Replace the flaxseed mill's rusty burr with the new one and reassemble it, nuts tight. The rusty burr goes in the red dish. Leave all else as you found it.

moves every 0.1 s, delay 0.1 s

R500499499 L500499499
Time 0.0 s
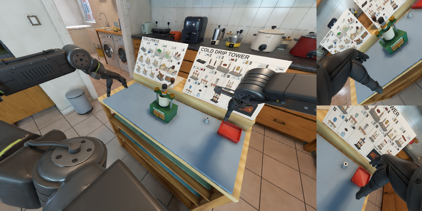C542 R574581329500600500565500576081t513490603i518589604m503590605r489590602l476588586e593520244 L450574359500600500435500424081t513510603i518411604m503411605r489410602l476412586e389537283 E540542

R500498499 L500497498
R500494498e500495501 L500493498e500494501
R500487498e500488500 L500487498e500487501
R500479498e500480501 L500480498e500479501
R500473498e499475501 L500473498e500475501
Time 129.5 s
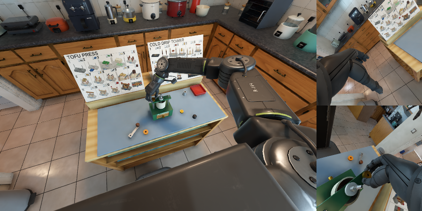C554 R492624350501600500429501430017t514524604i521553606m506555605r491536547l482536542e565559326 L363569261500600500529500404081t513510603i518411604m503411605r489410602l476412586e393532169 E483554

R500498499499460500500e448474506
R501498499500475499500
hold
hold
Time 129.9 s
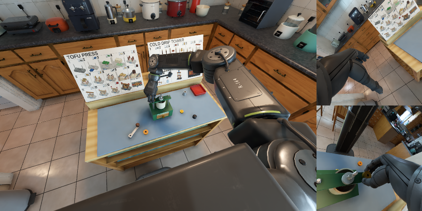C554 R492624350500600500464500407017t514524605i521553606m506555605r491536547l482536542e550554328 L363570261500600500529500404081t513510603i518411604m503411605r489410602l476412586e394533168 E483554

hold
hold
R500499499500501500500t499508498i499496499m500497499
R499498499500503500500t501500500i500499500m500499500
R499498499500510500500t500499500i500501500m500501500
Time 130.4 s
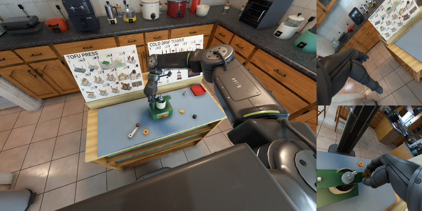C554 R492624350501600500465500406018t514524605i521553606m506555605r491536547l482536542e548553328 L363570261500600500529500404081t513510603i518411604m503411605r489410602l476412586e394533168 E483554

R500497499500519500500t500499500i500502500m500502500
R501496499500536500500t499499500i500502500m500503500
R501495499501552500500t499498500i500503500m500503500
R502495499501564500500t499496499i499507499m500504500r500500502l500499503
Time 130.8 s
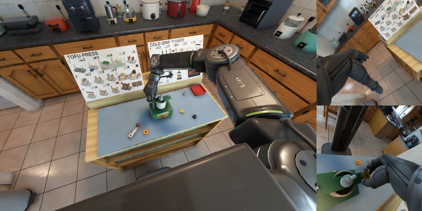C554 R492624350501600500448500414023t514520605i521555606m506557605r491536547l482536542e553552328 L363570261500600500529500404081t513510603i518411604m503411605r489410602l476412586e394533168 E483554

R502496499501568501500i499505499r500499503l500499502
R502497499500567502500t499498499r500498506l500499504
R501499499500564502500t499501500r500500504l501498505e522466491
R500499498500552502500r500500503
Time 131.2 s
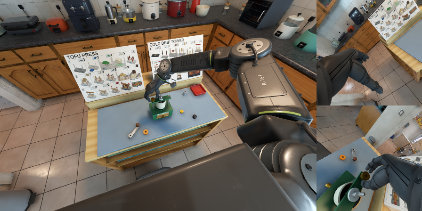C554 R491623350502600501404502472031t513517604i520561605m506560605r492535550l481534545e569546325 L363569261500600500529500404081t513510603i518411604m503411605r489410602l476412586e393533169 E483554

R499499498500537502500r500500502
R501498498500526502500l500500502e475457497
R502499499500520501500r500500502l500500501e479468497
R503499499500519500500
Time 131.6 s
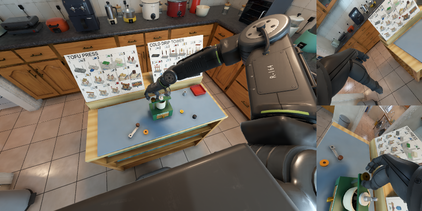C554 R491623350501600500403501523030t512518604i520561605m506561605r492534554l482533549e567533324 L363570261500600500529500404081t513510603i518411604m503411605r489410602l476412586e394533169 E483554

R501499497500518500500r500500501e506505500
R501499499500519500500
R500500500501523500500r500499501e527536501
R501500501501538500500
